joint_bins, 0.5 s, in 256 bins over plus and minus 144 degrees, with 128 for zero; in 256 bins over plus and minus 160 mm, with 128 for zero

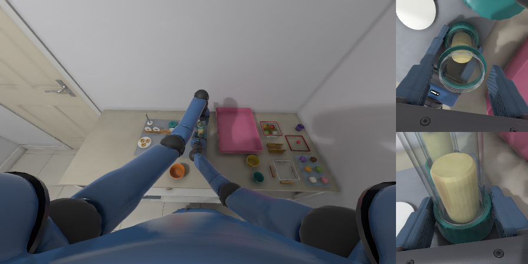R joints -33 20 51 -82 -39 -83, 656 -2 32, 93 -13 -35, -14 -99 0, 68. L joints -21 49 49 0 -98 -146, 658 -3 154, 0 0 -100, 24 -97 0, 68. Torso joints 718. Base. Camera 103 2 834, 58 2 -81, 3 -100 0

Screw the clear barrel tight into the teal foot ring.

128 128 128 128 128 128 158 128 128 129 128 128 179 183 128 128 128 128
